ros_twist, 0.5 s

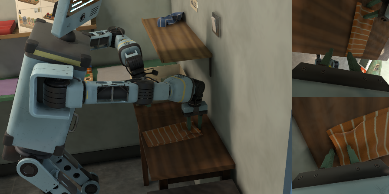R 616 -17 13, -3 -1 -100, -100 -7 3, 40. L 416 103 103, 18 -33 -93, 7 -94 34, 45. Base. Camera 252 -1578 994, 8 89 -45, 99 -13 -8

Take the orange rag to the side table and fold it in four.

right_twist: {linear: {x: -0.008, y: -0.001, z: 0.001}, angular: {x: 0.01, y: -0.08, z: 0.00}}
right_gripper: {position: 0.025}
left_twist: {linear: {x: 0.000, y: 0.000, z: 0.000}, angular: {x: 0.00, y: 0.00, z: 0.00}}
left_gripper: {position: 0.045}
cmd_vel: {linear: {x: 0.000, y: 0.000}, angular: {z: 0.000}}
